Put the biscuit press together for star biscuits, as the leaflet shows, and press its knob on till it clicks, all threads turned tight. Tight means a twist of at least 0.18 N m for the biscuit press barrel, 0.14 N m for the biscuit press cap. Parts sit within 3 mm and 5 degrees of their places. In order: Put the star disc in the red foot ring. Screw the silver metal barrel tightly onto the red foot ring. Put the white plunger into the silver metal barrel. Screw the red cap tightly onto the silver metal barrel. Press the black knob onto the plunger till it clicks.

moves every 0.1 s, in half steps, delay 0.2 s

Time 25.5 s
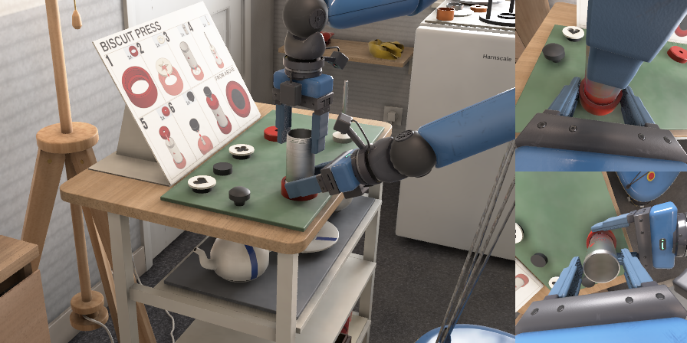C525 R513617536500600500579500439064e581543576 L512636536424545546552500586066e621562496

hold
hold
hold
hold
R500500500500508500500
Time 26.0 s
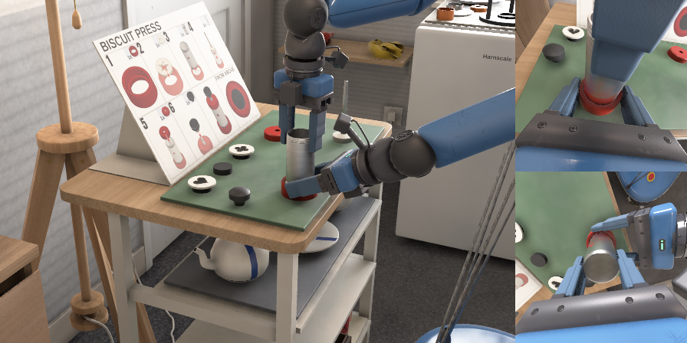C525 R513617536500600500579500439051e581544576 L512636536424545546552500586066e621562496

R500500500500544500500
R500500500500580500500
R500500500500596500500
R500500500500600500500
R500500500500600500500
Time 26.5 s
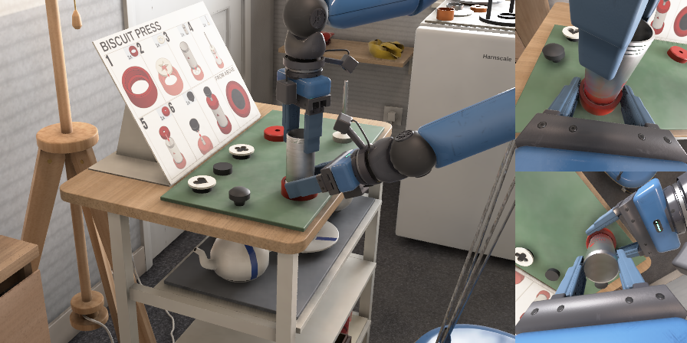C525 R513617536500600500539500408051e581543575 L512636536424545546552500586066e621562496

R500500500500600500500
R500500502500600500500
R500500502500602500500
R500500502500602500500
R500500500500600500500
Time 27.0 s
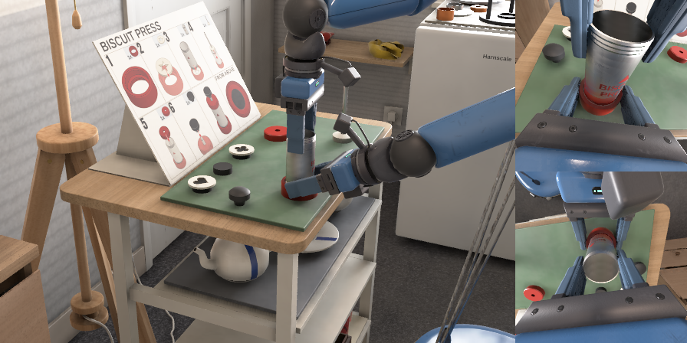C525 R513617536500600500447500415051e581543575 L512636536424545546552500586066e621562496

R500500500500600500500
R500500500500600500500
R500500502500600500500
R500500502500598500500
R500500500500582500500
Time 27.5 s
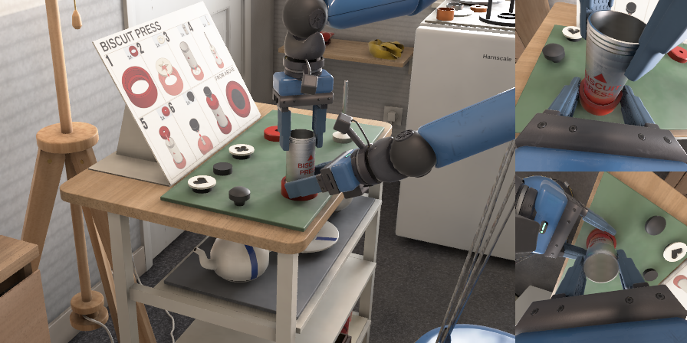C525 R513617536500600500400500495051e581543576 L512636536424545546552500586066e621562496

R500500500502560500500
R500500500500538500500
hold
hold
hold
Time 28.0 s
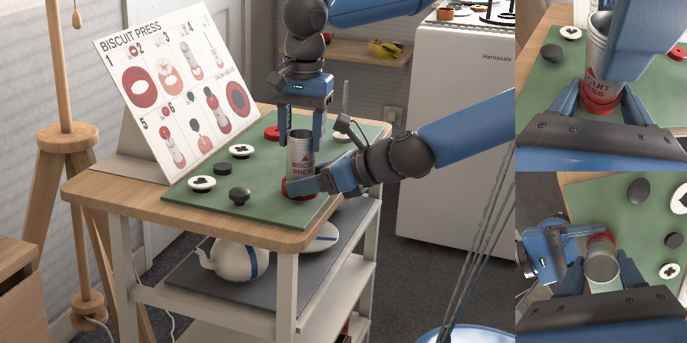C525 R513618536500600500408500539051e581544576 L513636537425545548553500585066e620562496

hold
hold
R498500500
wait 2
R499500498500524500500
R499500498500542500500
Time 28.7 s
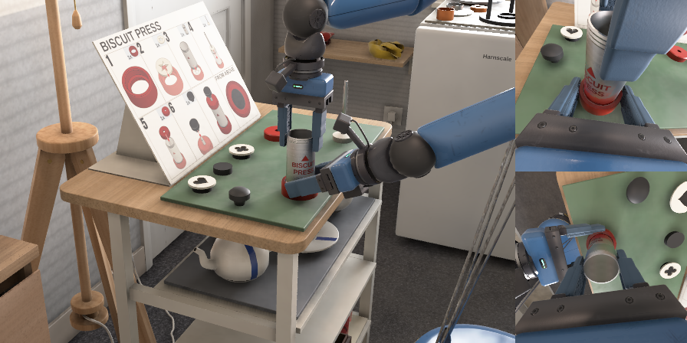C525 R513618536500600500409500541051e581543575 L513636537424545547553500585066e620562496

R500500500500532500500
hold
hold
R501500502500506500513 L499498498500494500516
hold
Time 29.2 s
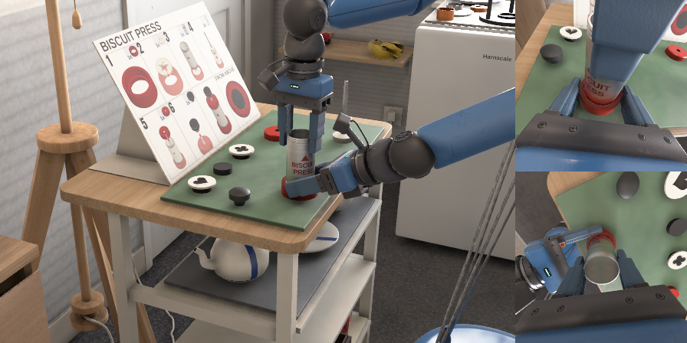C525 R513618535500600500416500555051e581543575 L513636537425545548554500584066e620562496

hold
hold
hold
hold
R500494498 L505496497
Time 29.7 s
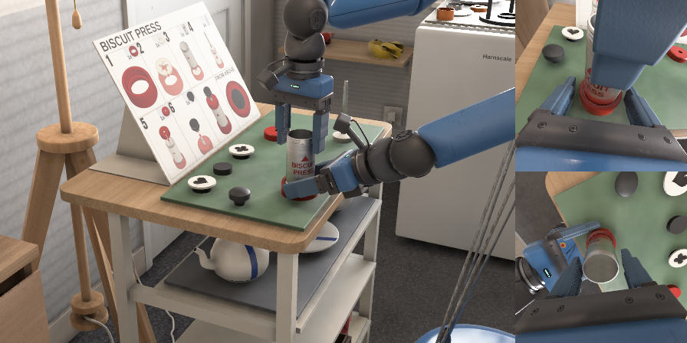C525 R513618536500600500418500557064e581543576 L512636536424545546552500585082e621562496

R500470500 L519480488
R505446503498502501500 L536462480
R518442521492510506500 L541460477
R529450540487518511472 L540468481
R540462557484522515500 L528480488
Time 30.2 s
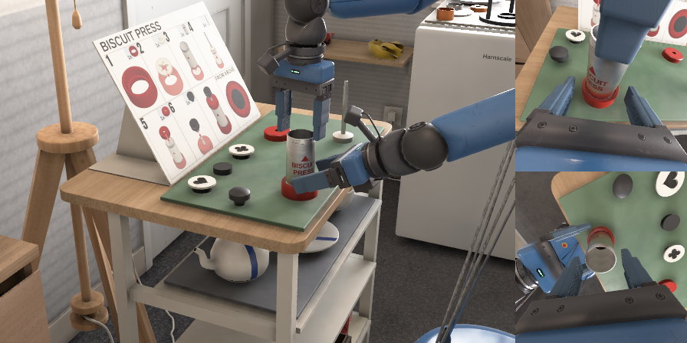C525 R514608537497600497420500560064e585548579 L519630533424545546552500586082e630560496

R545474570482524516500 L511492497
R547484579482524516500
R546490583483524519500 L498500500
R546494583483524519500
R546496583485524519500
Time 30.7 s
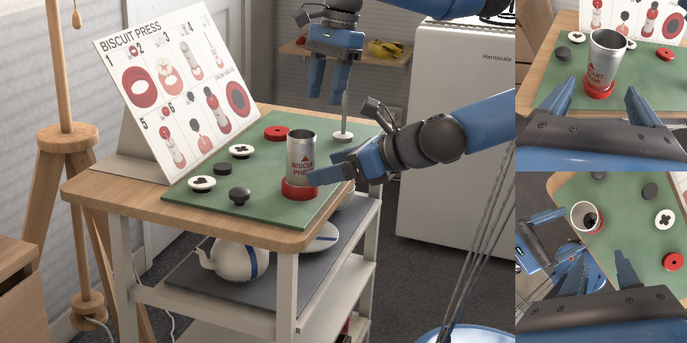C525 R527601559477596482437500577036e611561596 L522627531424545546552500586082e635558496

R546496583487526521500
R545498585487526521500
R545500585489524522500
R543500585490524524500
R543502586490524524500
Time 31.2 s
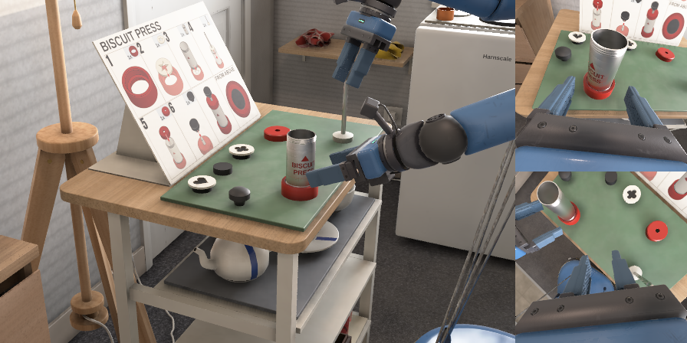C525 R538600580456587478455500589036e642563606 L522627531424545546552500586082e635558496

R543504585492524523500
R536506574495522521500
R527508560496518517500
R517506539497512512500
R506504516
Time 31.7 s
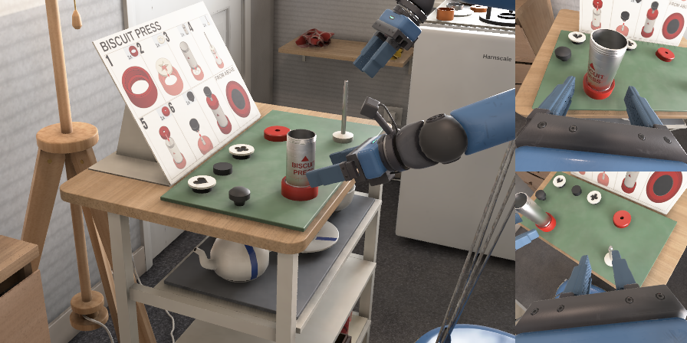C525 R549601601435574482474500597036e665556598 L522627531424545546552500586082e635558496

hold
hold
R496502499 L498502501
R483514496 L483512510
R465530492 L469524519
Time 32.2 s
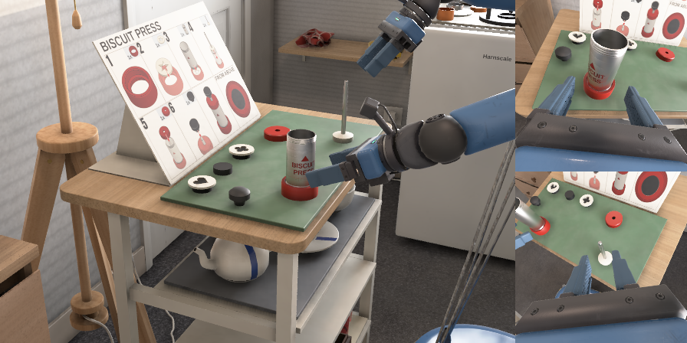C525 R549602603434573484476500597036e667556597 L522627531424545546552500586082e634559496

R459536490 L462528522
R461534491 L464530520
R470526495 L474524514
R481518495500500500464 L486518509500500500475
R493508496 L495510505
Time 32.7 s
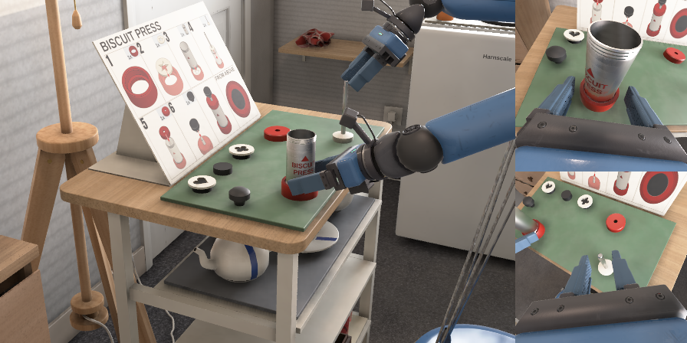C525 R540610601434573484476500597036e658559601 L513634536424545546552500586082e622562496

R499502498
R500500500
hold
hold
hold
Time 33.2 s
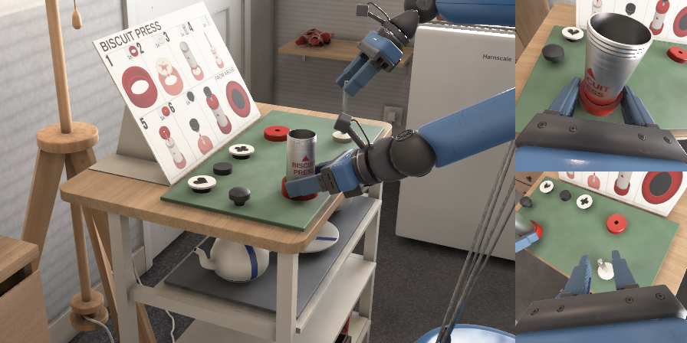C525 R538612601434573484476500597026e656560601 L513636537424545546552500586066e621562496

hold
hold
L500500500500500500516
hold
hold
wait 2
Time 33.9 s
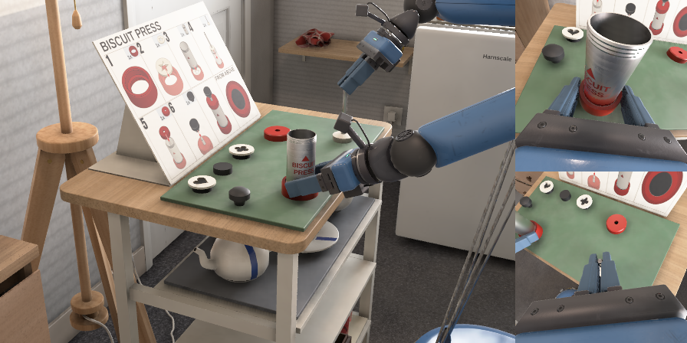C525 R538612601434573484476500597009e656560601 L513636537424545546552500586072e621562496

hold
R500496500 L502496499
R498474493500498500500 L519480488
R492448482500492500500 L536462478
R482434457500484500500 L543458473
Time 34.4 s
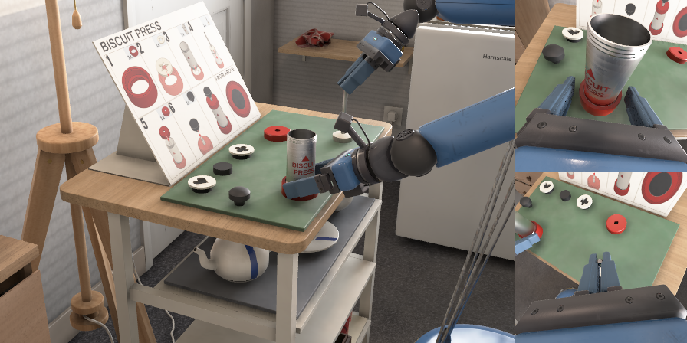C525 R538610600434573483475500597009e656560601 L514634536424545546552500585082e623562496

R473434434500478500500 L542466477
R467440422500476500500 L526482486
R464446417500476500500
R463450415500474500500
R465452413498474500500
